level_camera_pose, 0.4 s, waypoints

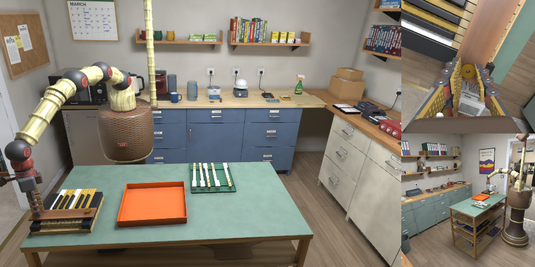R -662 759 844, 0 100 0, 52 0 -86, 22. Base. Camera 853, 1 42 91, 100 -2 0
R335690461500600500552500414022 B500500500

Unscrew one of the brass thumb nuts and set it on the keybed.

R334690461501600500588500452037
